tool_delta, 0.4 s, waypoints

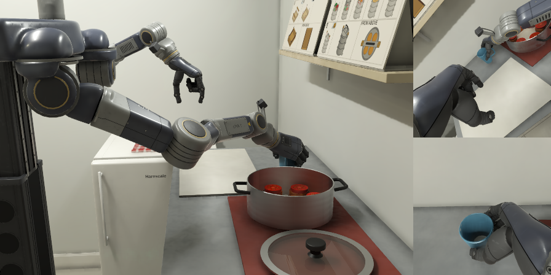R 252 402 1295, 9 71 70, 99 1 -13, 53, tips 15 14 125, 21 82 126, 4 81 126, -12 74 122, -28 77 109. L -59 218 1343, 0 100 0, -99 0 13, 36, tips 15 -12 125, 15 -81 126, 6 -43 74, -10 -40 66, -21 -39 60. Base. Camera 490, -1 25 97, 100 2 0

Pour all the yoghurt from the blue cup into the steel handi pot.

R478502519499500500486t500505500i500497500m500498500r500501500l500500500 L501500500500500500501t500501500i500500500m500500499r500500500l500500500 B500500500
